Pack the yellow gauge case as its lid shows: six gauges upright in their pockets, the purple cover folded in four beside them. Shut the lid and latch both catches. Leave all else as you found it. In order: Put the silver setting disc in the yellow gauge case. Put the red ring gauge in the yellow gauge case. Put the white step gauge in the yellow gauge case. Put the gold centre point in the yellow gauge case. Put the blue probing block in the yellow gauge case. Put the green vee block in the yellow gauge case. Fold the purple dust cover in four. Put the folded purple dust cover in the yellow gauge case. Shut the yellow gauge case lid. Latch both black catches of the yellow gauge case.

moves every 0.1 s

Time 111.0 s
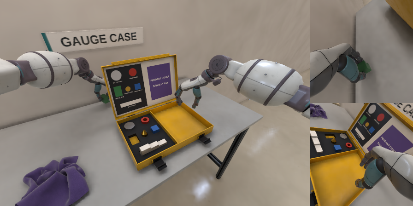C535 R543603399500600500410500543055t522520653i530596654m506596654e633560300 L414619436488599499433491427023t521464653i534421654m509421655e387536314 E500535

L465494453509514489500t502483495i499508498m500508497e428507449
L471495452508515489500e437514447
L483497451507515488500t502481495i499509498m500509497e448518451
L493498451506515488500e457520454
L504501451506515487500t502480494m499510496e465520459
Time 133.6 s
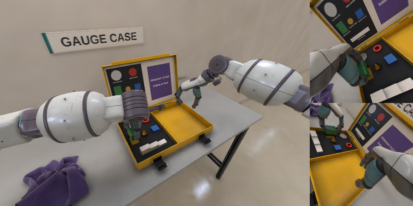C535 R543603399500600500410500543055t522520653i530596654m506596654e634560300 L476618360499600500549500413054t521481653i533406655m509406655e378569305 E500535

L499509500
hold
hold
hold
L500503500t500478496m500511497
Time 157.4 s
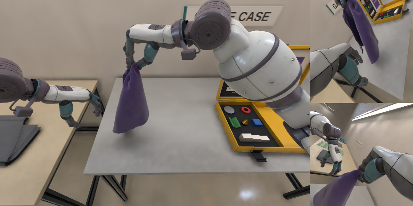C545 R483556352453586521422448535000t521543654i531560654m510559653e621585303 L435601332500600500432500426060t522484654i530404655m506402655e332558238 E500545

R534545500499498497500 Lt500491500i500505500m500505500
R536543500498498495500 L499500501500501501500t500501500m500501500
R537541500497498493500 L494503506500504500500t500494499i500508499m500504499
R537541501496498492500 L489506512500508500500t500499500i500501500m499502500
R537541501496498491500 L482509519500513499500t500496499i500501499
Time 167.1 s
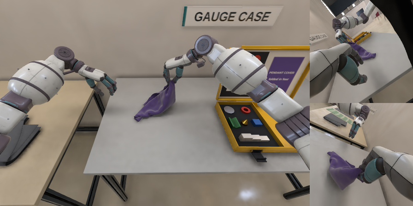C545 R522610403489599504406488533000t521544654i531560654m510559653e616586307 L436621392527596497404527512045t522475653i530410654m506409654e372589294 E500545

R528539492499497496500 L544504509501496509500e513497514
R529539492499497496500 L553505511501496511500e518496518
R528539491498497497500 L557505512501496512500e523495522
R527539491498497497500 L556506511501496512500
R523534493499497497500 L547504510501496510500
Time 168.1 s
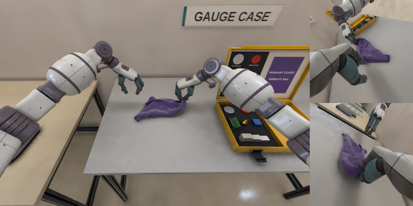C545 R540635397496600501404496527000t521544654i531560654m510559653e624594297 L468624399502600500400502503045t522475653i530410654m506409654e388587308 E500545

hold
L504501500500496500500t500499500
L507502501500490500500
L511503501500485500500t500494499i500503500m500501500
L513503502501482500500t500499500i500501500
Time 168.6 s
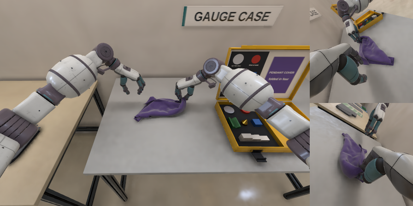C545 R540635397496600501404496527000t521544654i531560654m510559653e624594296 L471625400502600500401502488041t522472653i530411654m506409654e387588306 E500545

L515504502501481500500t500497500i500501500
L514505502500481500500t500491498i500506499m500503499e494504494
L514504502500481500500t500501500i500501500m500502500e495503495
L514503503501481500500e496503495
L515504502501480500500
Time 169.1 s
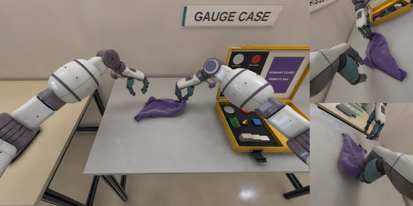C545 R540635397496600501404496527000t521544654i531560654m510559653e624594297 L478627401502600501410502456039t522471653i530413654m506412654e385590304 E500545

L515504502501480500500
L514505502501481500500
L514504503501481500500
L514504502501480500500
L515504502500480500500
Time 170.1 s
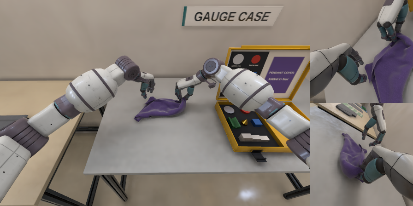C545 R540635397496600501404496527000t521544654i531560654m510559654e624594296 L491630403501600502453503412040t522472653i530412654m506412654e392597305 E500545

L502500500500498500500
hold
hold
hold
L502508501501504500500
L505516501501508500500t500495500i500503500m500501500
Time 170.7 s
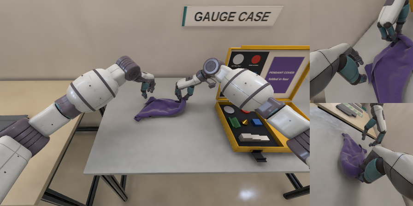C545 R540635397496600501404496527000t521544654i531560654m510559654e624594297 L492631404501600503452503413040t522472653i530412654m506412654e393598305 E500545

L506523501501511499500t500499500i500501500e501503499
L507523502501511499500t500496500i500503500m500501500
L504522501500509499500t500501500i500499500
L503519500
L500515500
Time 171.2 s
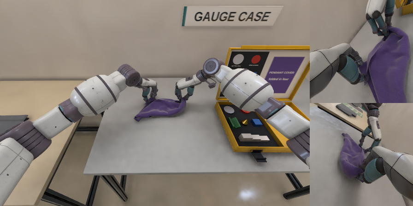C545 R540635397496600501404496527000t521544654i531560654m510559654e624594296 L494642404502600503439504421036t522470653i530414654m506413654e394600304 E500545

L500514500501500500500
hold
L500506500
hold
Lt500501500
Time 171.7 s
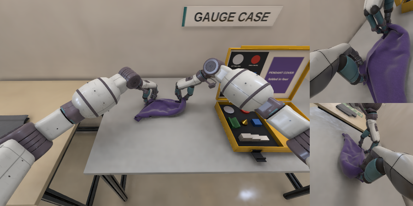C545 R540635397496600501404496527000t521544654i531560654m510559654e624594297 L495644404502600504439504421037t521471653i530413654m506413654e394601304 E500545

hold
L499506500t500501501
L499508500
L499509500t500498500i500502500
Lt500494499i500505499m500502500
Lt501492499i500506499m500503500
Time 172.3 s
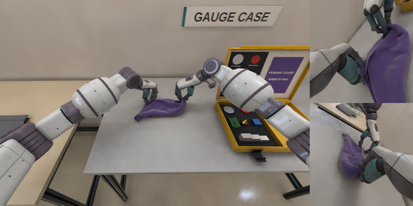C545 R540635398496600501404496527000t521544654i531560654m510559654e624594297 L494644404502600503439504421033t521469652i530416654m506414654e394601304 E500545

Lt501495500i500503500m500502500
Lt501498500
Lm500501500
hold
L500508501t501490498i500506498m500504499
Lt502477494i500514496m500508498
L501508502t504467489i500521493m500511496
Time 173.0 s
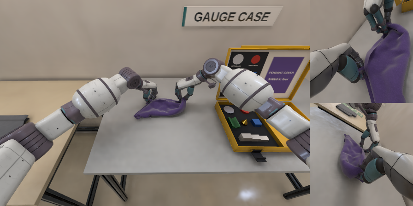C545 R540635397496600501404496527000t521544654i531560654m510559654e624594297 L495645404502600503439504421007t522452649i530427651m506422653e394602304 E500545

Li499517494m500510497
L500505501t502482493i499513496m500508498
L500505501i499514496
L500505502t503481492i500516495m500504500
L501505502t503479491i500517494m500504500
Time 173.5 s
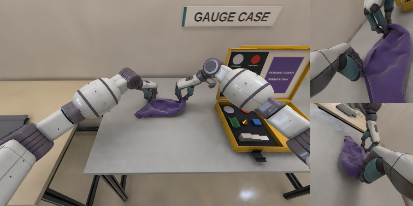C545 R540635397496600501404496527000t521544654i531560654m510559654e624594297 L495645405503600504439505421000t522448649i530430652m506431650e395602304 E500545

L501506502t503478490i500518493m500505499
L501506502t503477490i499519493m500505499
hold
L501506502t503476490m500504499
Lt504475489i500520492m500504498
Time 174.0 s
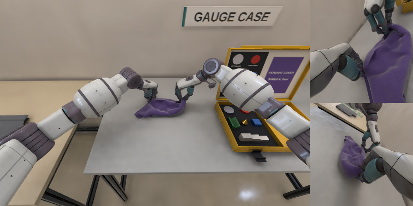C545 R540635397496600501404496527000t521544654i531560654m510559654e624594297 L496645406503600504439505421000t522448650i529430653m506434651e395602304 E500545

L500506503t504474489i500521492
L500507502m501505498
L501507502
Lt505473487i501522490m501506498
Li501522491
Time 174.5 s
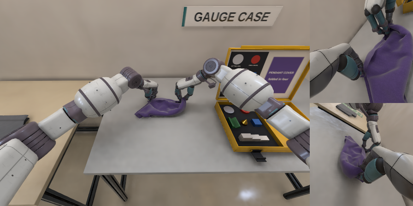C545 R540635397496600501404496527000t521544654i531560654m510559654e624594297 L496645406503600504439505421000t520448650i526430653m506435651e396602305 E500545

R500497501 L499500501
R500492501 L499491501t506472487
R500488501 L499481501i504523490m500506497
R500487501 L500472500t506471487m500507497
R500487500 L500470499
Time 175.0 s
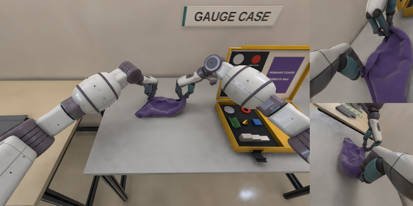C545 R541631397496600501404496527000t521544654i531560654m510559654e624592297 L496637406503600504439505421000t519448651i525431654m505435652e396599305 E500545

R500487500 L500470500e497485508
R500489500e503493502 L500474500
R500489500 L500477500t506471486i504524490
R500492500 L500484500
hold
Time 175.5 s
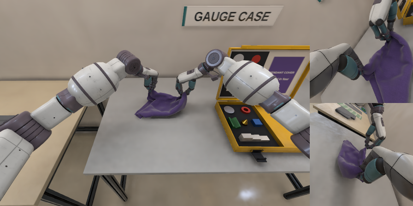C545 R540625397496600501404496527000t521544654i531560654m510559654e625589298 L496625406502600504439505421000t519448651i525431654m505435652e395594308 E500545

Lt507470486
hold
hold
hold
R499488495 L498487494m501508497
R498475490 L496473487
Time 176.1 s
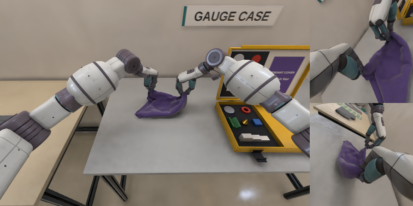C545 R540622396496600501404496527000t521544654i531560654m510559654e626589297 L495622404502600504439504421000t519449651i525431654m505435652e394593308 E500545

R496459484 L494458480
R495453480 L494452475i504524489
R494449478e512481499 L493449474e484478501
R494450478500499501500e511479500 L493449474
R494451477 L492450472
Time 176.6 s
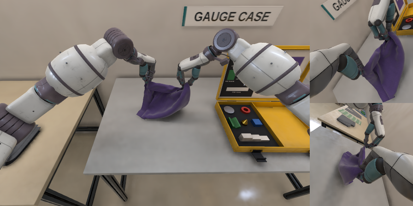C545 R538599386496600502404495526000t521544654i531560654m510559654e631581297 L492598393503600505439505421000t520449651i526431654m505435653e386584308 E500545

R493451475499499500500 L492451470t506469486
R493452473 L491453468
R491452471499498500500 L490453467499499501500
R491454470 L490455464i503525489
R491455468499498500500e506479502 L490455463498499500500t506469485
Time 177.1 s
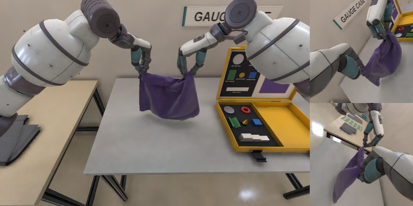C545 R534575371496600502403496524000t521544654i531560654m510559654e634572298 L487574376502600505440505420000t522448651i529431654m505436653e379575307 E500545

R492456468499498500500e505479503 L489457462498499500500m501508496
R491456467499497499500 L489456462t504469485i498525489m501507496
R491456467 L489457462499499501500e489474499
R490455467499498500500 L489456462499498501500
R491456467499498500500 L489457462t503468485i497525489
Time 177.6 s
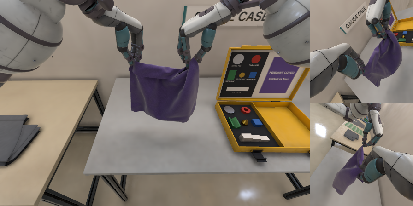C545 R529552354497600501402496521000t521544654i531560654m510559654e636562299 L482553356502600504442504419000t523448652i531432655m506438652e373563306 E500545

R491457467499497500500 L490457461
R491456468499497500500 L490457462498499501500m501507497
R491457469499498500500 L489458464i496525488e490463497
R493465474499498499500 L491464470499499500500t503468484e487459492
R494474480 L493473477499499500500t503467484i496526488e490468493
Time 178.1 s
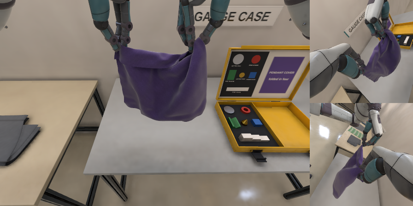C545 R526533339498600501401498517000t521544654i531560654m510559653e634551304 L477533339501600503443504418000t523448652i532432655m506438652e368547304 E500545

R497486489 L497485487m501507496e495484497
L500495496e499495500
R501500502 Le501499501
hold
Lm500508496
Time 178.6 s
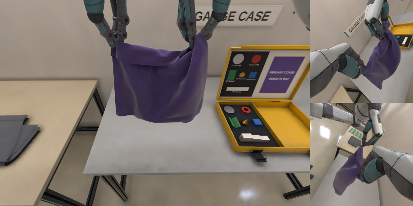C545 R525530337498600500401498517000t521544654i531560654m510559653e633549304 L476530337501600502443503418000t522448652i531432655m507438652e367543303 E500545

hold
L499500499
R499500499 L499500499
L499500499
hold
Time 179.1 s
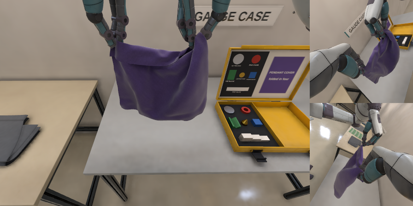C545 R525530337498600500401498517000t521544654i531560654m510559653e633549305 L476530336501600502443503418000t522448652i531432655m506438652e367543303 E500545

hold
hold
hold
hold
hold
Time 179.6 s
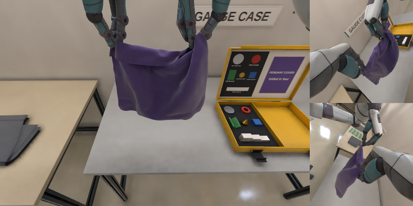C545 R525530337498600500401498517000t521544654i531560654m510559653e633549305 L476530336501600502443503418000t522448652i531432655m506438652e367543303 E500545

hold
hold
hold
hold
hold
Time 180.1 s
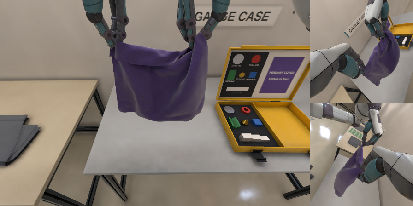C545 R525530337498600500401498517000t521544654i531560654m510559653e633549305 L476530336501600502443503418000t522448652i531432655m506438652e367543303 E500545

hold
hold
hold
hold
hold
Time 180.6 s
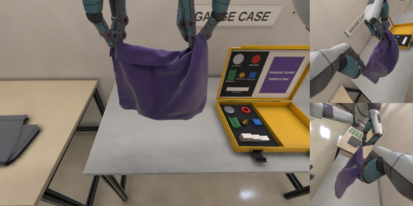C545 R525530337498600500401498517000t521544654i531560654m510559653e633549305 L476530336501600502443503418000t522448652i531432655m506438652e367543303 E500545

hold
hold
hold
hold
hold
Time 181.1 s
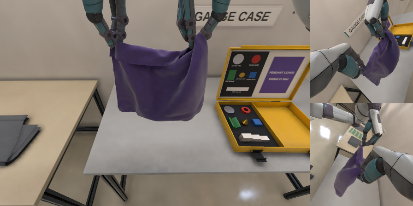C545 R525530337498600500401498517000t521544654i531560654m510559653e633549305 L476530336501600502443503418000t522448652i531432655m506438652e367543303 E500545

hold
hold
hold
hold
hold
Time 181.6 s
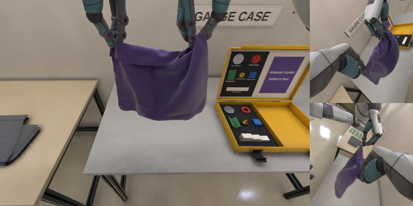C545 R525530337498600500401498517000t521544654i531560654m510559653e633549305 L476530336501600502443503418000t522448652i531432655m506438652e367543303 E500545

hold
hold
hold
hold
hold
hold
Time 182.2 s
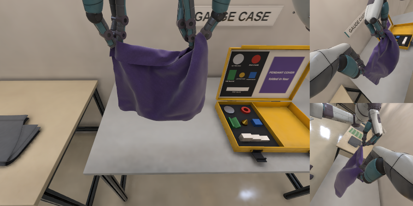C545 R525530337498600500401498517000t521544654i531560654m510559653e633549305 L476530336501600502443503418000t522448652i531432655m506438652e367543303 E500545

hold
hold
hold
hold
hold
hold
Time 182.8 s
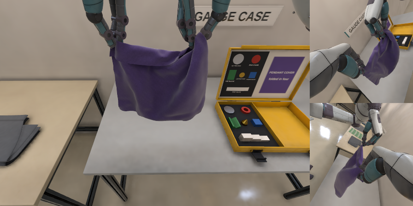C545 R525530337498600500401498517000t521544654i531560654m510559653e633549305 L476530336501600502443503418000t522448652i531432655m506438652e367543303 E500545

R507503499500504500500 L508503511500504500500
R515507498500508500500 L518507524500510500500
R523511497500513500500e527502474 L529512535500515500500
R526514498500515500500 L534513541500517500500
R524514497500516500500 L538514543500518500500
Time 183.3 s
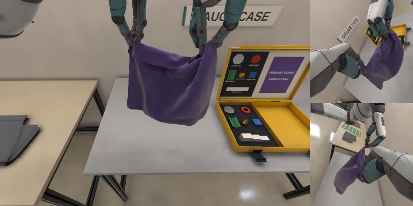C545 R533535336498600501406498535000t521544654i531560654m510559654e641550296 L487535351501600501427502431000t522448652i531432655m506438652e375548310 E500545

R521514498501516500500 L538514542500518499500
R518513499501516500500 L539514541501518499500
R516513500500516500500 L541514539501518499500
R514513501500515500500 L544514537501518499500
R513514503500515500500 L545513536501518499500
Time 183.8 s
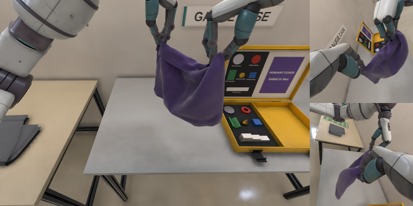C545 R542542336498600501419498559000t521544654i531560654m510559654e651551284 L508542371502600501410502457000t522448652i531432655m506438652e396553322 E500545

R512514505500515500500 L547513534501517499500
R510514506500515500500 L547514532501517500500i498526488e549498518
R509517508501514500500 L545517529501516500500e547499515
R508521509501512500500 L543521527501514499500e545501512
R508526510501509500500 L540525523501511499500
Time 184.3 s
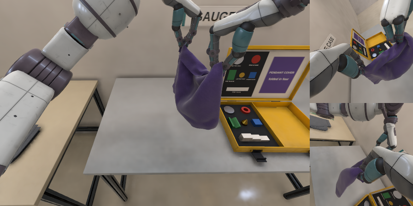C545 R547551340498600502435498576000t521544654i531560654m510559654e655552277 L531551386502600500401502484000t522448652i531432655m506438652e421554331 E500545

R507528511501507500500 L536528521501510499500
R505532512500506500500 L530533518501509500500
R500535511500505500500 L523535516501507500500
R488537508e497513501 L503535511501505500500
R475537503e490514511 L483536505
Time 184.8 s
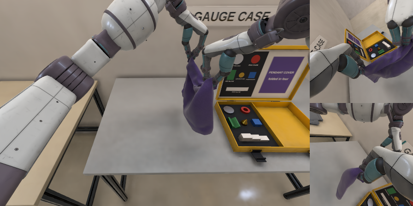C545 R545568345498600501442498581000t521544654i531560654m510559654e656558274 L541568393502600500400502497000t522448652i531432655m506438652e434559333 E500545

R464533500e485517519 L466534502
R460530500e481519524 L460531500500500499500
R459528500501499500500 L459528500
R460529499501498500500 L461529499
R461528499500497500500 L461527500e466516487
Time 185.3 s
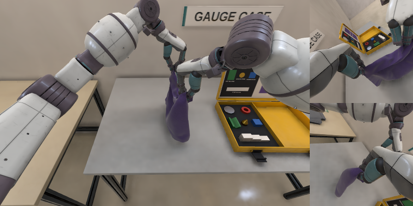C545 R526583345499600502440497580000t521544654i531560654m510559654e647568286 L522583393503600501400503497000t522448652i531432655m506438652e419571327 E500545

R461528500 L460527500
R460529500500498500500 L460528500
R460530499501498500500 L461530499
R463532499501498500500e475520516 L464532500
R466534499501498500500 L465534500
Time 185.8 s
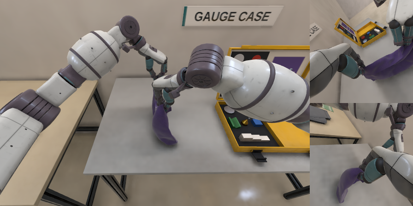C545 R507599345499600502437498578000t521544654i531560654m510559654e633579297 L502599393503600500400503496000t522448652i531432655m506438652e404580319 E500545

R467535500500498501500 L467535500
R467536500500498501500 L466536499
R466535500 L466535500
R466535500501498500500 L466534500e478512482
R466535499 L467535500e480511483
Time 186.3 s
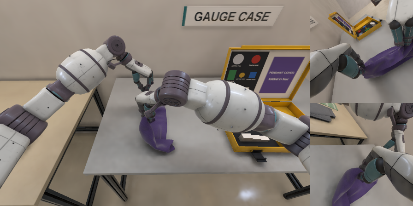C545 R489617345499600502435498576000t521544654i531560654m510559654e619591302 L485616393503600500400503496000t522448652i531432655m506438652e393588310 E500545

R466535499501498500500 L466535500e481511483
R466535499500498500500 L466535499e483512483
R466533500500498500500 L466533500e484511483
R468529500 L468529500e486508485
R470526499 L470525500
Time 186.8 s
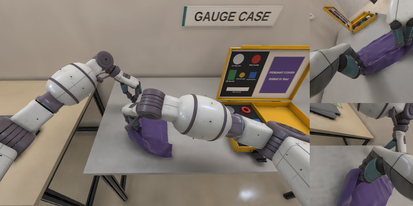C545 R473633345499600501433498574000t521544654i531560654m510559654e605601305 L469633393503600500400503497000t522448652i531432655m506438652e385593302 E500545

R474521499501500501500 L474520500
R478517499e482509502 L478518500
R487510499 L487510500
R495504501
L500501499
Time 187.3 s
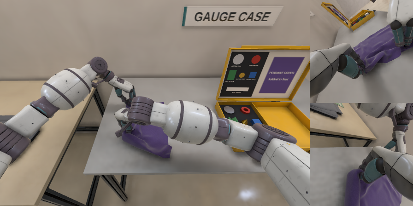C545 R465639345498600502433498574000t521544654i531560654m510559654e597606306 L461639393503600500400503497000t522448652i531432655m506438652e381595298 E500545

hold
L500500500
hold
hold
R501500501 L501500501
L501500502
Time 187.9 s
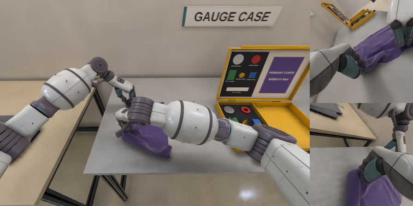C545 R465639345498600502433497574000t521544654i531560654m510559654e597606306 L461639393502600500400502497000t522448652i531432655m506438652e381595298 E500545

hold
hold
hold
Rt504535485i498480490m497492495
R500499500t502514494i499500499m496507499
Rt501490499i500520501m497525501
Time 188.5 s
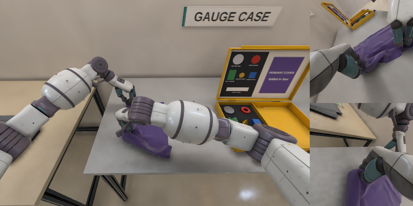C545 R465639345498600502433497574000t521545653i530562655m508560653e597606306 L461639394502600500400502497000t522448652i531432655m506438652e382595299 E500545

Rt501480501i500526501m498527502
R500499500t501476502i500526500m499520501
R500498500t500487501i500515499m499512500
Ri500505499m500506500
R500497500
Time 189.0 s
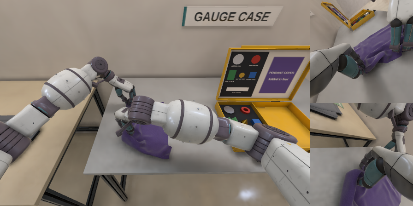C545 R465638345498600502433497574046t522524654i530591654m506590654e597605306 L461639394502600500400502497000t522448652i531432655m506438652e382595299 E500545

R500487500t500501500
R501475501
R507464507500497500500
R516462513500493500500
R528474523500489500500e528472503
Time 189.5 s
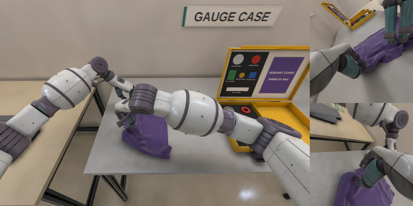C545 R468626347498600502430497571045t522525654i530591654m506591655e599599309 L461639394502600500400502497000t522448652i531432655m506438652e382595299 E500545

R538490530499485500500
R543499534499483500500
R544500535499482500500 L500500500
R544500535499483500500
R543501535499483501500
